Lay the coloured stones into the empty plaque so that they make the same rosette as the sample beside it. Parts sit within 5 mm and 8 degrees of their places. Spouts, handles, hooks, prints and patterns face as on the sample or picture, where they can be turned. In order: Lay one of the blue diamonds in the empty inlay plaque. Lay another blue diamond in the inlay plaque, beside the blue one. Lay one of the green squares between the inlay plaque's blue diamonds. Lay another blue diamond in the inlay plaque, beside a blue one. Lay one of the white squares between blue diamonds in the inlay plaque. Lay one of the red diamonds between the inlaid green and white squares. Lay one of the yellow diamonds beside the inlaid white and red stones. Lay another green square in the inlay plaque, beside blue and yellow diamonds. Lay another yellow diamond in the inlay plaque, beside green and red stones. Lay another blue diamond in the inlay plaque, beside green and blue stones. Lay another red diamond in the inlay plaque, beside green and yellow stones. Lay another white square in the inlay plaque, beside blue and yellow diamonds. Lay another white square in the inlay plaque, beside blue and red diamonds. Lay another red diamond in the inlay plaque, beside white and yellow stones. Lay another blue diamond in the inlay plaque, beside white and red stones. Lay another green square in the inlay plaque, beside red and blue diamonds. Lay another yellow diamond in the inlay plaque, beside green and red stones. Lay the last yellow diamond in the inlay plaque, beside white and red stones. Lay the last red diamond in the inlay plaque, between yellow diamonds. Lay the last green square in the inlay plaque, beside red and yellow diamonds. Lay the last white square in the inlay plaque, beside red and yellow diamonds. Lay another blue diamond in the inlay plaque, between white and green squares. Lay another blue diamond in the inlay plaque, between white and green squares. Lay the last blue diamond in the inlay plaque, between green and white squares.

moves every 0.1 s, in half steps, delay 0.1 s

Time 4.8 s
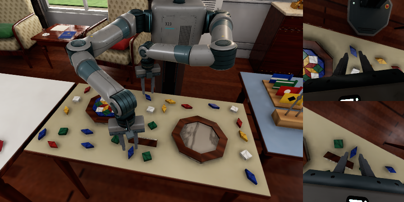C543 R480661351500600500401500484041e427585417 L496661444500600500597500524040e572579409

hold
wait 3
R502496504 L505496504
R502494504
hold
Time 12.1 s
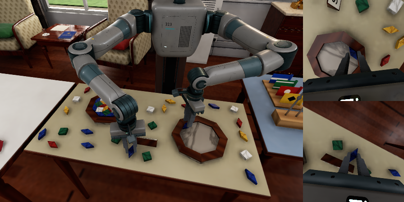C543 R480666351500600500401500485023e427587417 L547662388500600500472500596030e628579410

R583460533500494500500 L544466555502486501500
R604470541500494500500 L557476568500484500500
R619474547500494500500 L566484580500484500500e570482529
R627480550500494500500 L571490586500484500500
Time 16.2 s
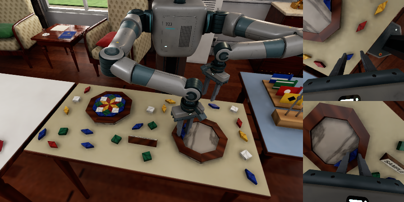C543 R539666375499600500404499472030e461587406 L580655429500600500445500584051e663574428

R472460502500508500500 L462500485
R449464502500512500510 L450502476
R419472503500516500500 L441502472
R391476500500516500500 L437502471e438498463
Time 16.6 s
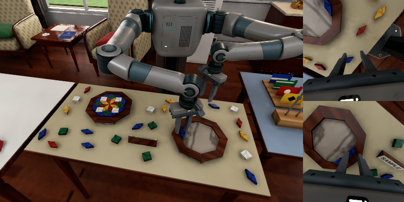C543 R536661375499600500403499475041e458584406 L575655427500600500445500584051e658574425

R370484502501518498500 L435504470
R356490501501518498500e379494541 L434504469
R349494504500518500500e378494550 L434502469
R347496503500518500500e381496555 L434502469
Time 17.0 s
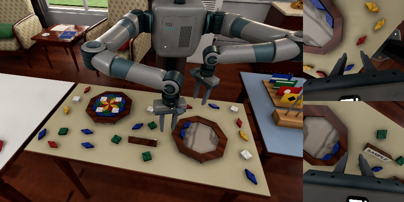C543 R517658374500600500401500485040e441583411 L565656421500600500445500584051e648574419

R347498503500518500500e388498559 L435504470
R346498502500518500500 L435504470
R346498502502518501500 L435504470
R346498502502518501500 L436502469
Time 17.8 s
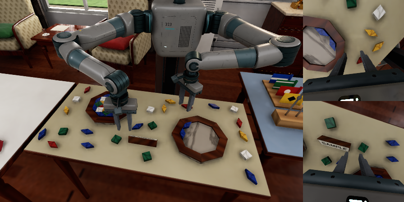C543 R468658374500600500400500505040e406582432 L544658411500600500445500584051e628576410

R348498501500518500500e442498567 L436504469
R348496501500518500500e447500563 L438504470
R348496501500518503500e453502558 L438504470
R347496503500518503500e460502555 L438502470
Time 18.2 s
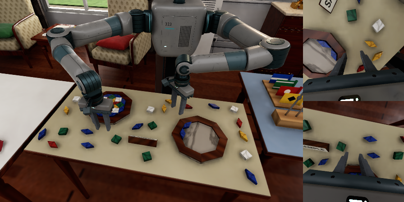C543 R440658373501600500401501516040e393582446 L533659405500600500445500584051e615577407

R347496503500518503500e465502549 L438502470
R347498503499518502500e470502545 L438502470
R348498501499518502500 L438504470
R348496501499518502500 L439504468
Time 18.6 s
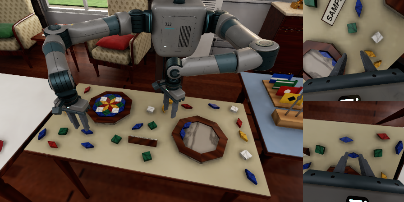C543 R419658373500600500403500525040e388582453 L524659400500600500445500584051e607578406

R348496501499518502500 L439504468
R350498502499518502500 L438502470
R352502504499518502500 L438502470
R357506503499518502500 L441502472
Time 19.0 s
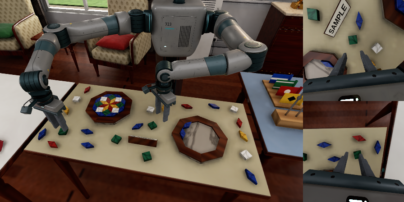C543 R394658373501600500406501534040e385583458 L513660395500600500445500584051e597579406

R376512501499518502500 L449502475
R400514502499516502500 L460500481
R437510501500512503500 L474498488
hold
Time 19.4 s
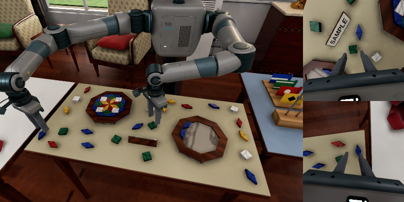C543 R373660373501600500410501543040e385584457 L504661390501600500445500584051e587581406

hold
hold
L502498501
hold
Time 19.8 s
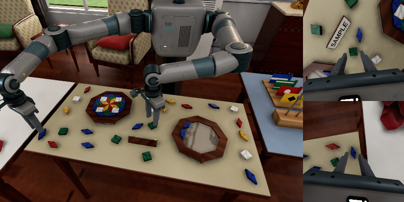C543 R368661373500600500411500546040e386585456 L503661390500600500445500584051e586581406

hold
hold
R506496502 L504498501
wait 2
L503498502
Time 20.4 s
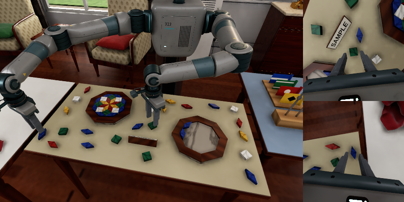C543 R369661373500600500411500546040e386585456 L503661389500600500445500584051e586581406

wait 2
L502516504
L502534504
L502544504
L503542502
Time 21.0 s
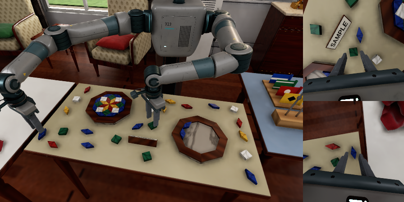C543 R369661373500600500411500546040e386585456 L503664390500600500445500584051e586583406

L503530502
L503518502
hold
hold
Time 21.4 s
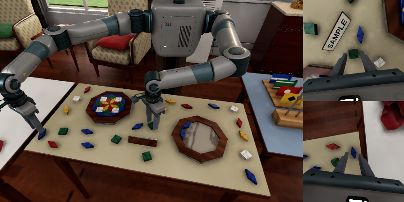C543 R369661373500600500411500546040e386585456 L503669390500600500445500584051e586586406

hold
L502500501500500500460
L502498501500500500460
L500498503500500500460
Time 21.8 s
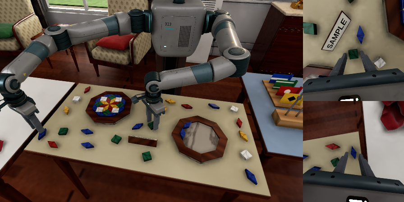C543 R369661373500600500411500546040e386585456 L503669390500600500445500584040e586586406

hold
L502494501
L504474501
L510454500500504500500
L527442497500508500500
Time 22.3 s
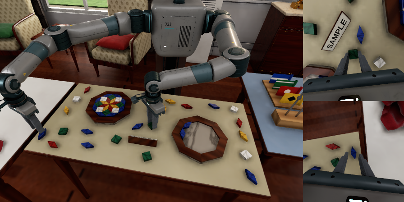C543 R369661373500600500411500546040e386585456 L503668389500600500445500584034e586584406

L547444492500514500500
L576456484500518500500
L601466477502520501500
L622474472502522501500
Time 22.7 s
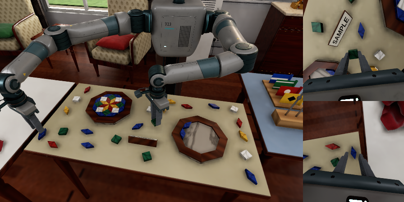C543 R369661373500600500411500546040e386585456 L511660388500600500452500588034e596580406

L633482470500522500500
L637492471500522500500e613490511
L633502473500522500500
L616510476500520500500
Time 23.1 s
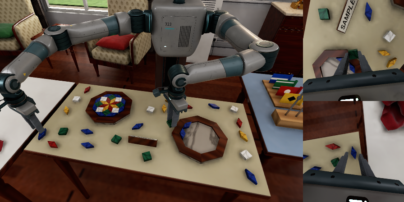C543 R369661373500600500411500546040e386585456 L532657383500600500463500593034e616578407

L597514479500518500500
L564512487
hold
hold
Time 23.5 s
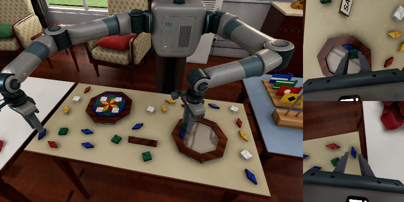C543 R369661373500600500411500546040e386585456 L546659380499600500471500596034e625579409

hold
hold
L503498502
R503504502 L503504502500502500500
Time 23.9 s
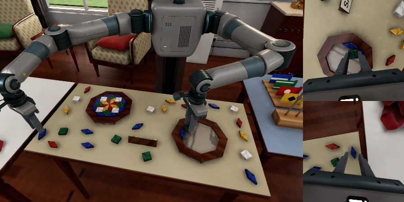C543 R369661373500600500411500546040e386585456 L547660379500600500472500596034e626579409

R502518504e505504489 L503514502
R502530504 L503522502
R500534503 L500522503
R500530503 L498516503
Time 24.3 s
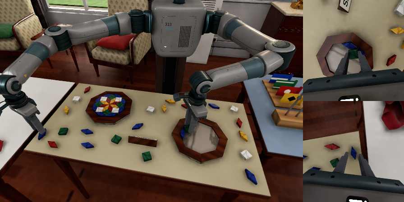C543 R369663373500600500411500546040e386585456 L547662379500600500473500596034e626580409

R502526504 L496512505
R502518504 L496508505
R503512502
R503506502 L498502503
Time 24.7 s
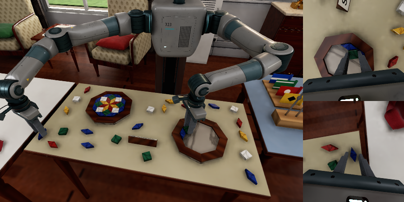C543 R369668373500600500411500546040e386587456 L547664380500600500473500596034e626582409

hold
hold
hold
R502496501498498499460 L502498501500500500510
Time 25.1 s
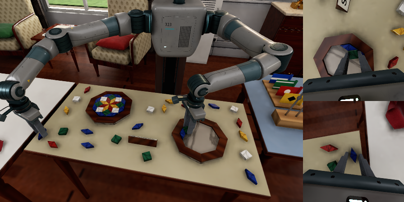C543 R369670373500600500411500546040e386588456 L546665380500600500473500596034e625582409

L502498501500500500507
hold
hold
R503484502 L502486504
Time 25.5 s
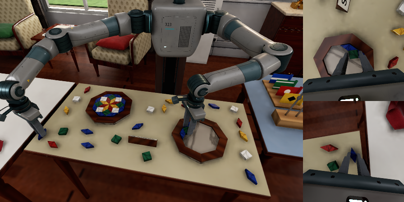C543 R369670373500600500411500545023e386588456 L546665380500600500473500596041e625582409

R506462502 L504466505
R519446501500496500500 L505454506500504500500
R536440501502492501500 L509454511500508500500
R564448500502488501500 L515462521500510500510
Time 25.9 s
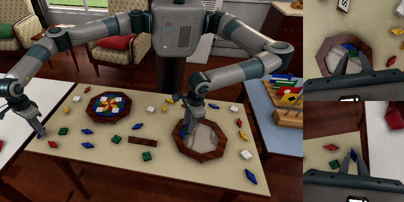C543 R369666373500600500411501545023e386586457 L546661380500600500473500596041e626580409

R592460495500484500500 L520470527500512500500
R616470493500484500500 L525476533500514500500
R635476491500482500500 L526484539500514500500
R645482491500482500500e513490475 L529490541500514500500
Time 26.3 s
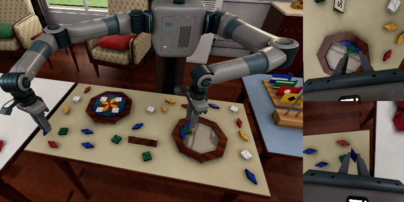C543 R384658372500600500407500537023e385583457 L549656384500600500480500598041e631577411

R649488492500482500500e522492469 L530496544500514500500
R649492492501484498500e524494463 L531498542500514500500
R649496492501484498500e530498455 L530500544500514500500
R650496490501484498500e536500447 L530498544500514500500
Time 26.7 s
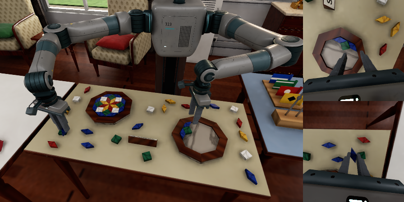C543 R405657370499600500404499529023e387582454 L553655390500600500487500599051e635576412

R650498490501482498500e542502442 L530498544500514500500
R650498490498482499500e545498441 L531498542500516500500
R649498492498482499500 L531498542500514500500
R649496492498484499500 L531498542500514500500
